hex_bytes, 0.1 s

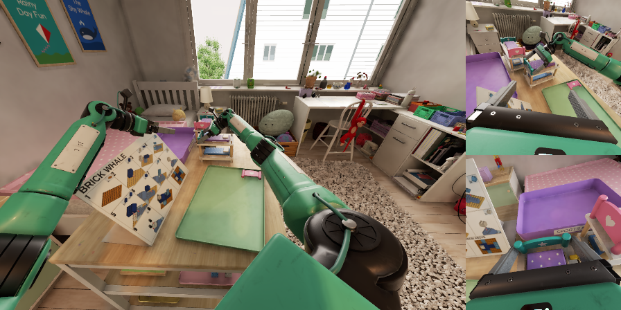R -183 425 843, -81 58 3, 4 0 100, 110. L -285 262 598, 55 47 69, 78 -1 -62, 110. Base. Head -45 34. Camera 581, 0 55 83, 100 0 0

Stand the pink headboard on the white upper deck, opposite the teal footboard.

8027FD7BF800800800000800800800800800800000800800800800800
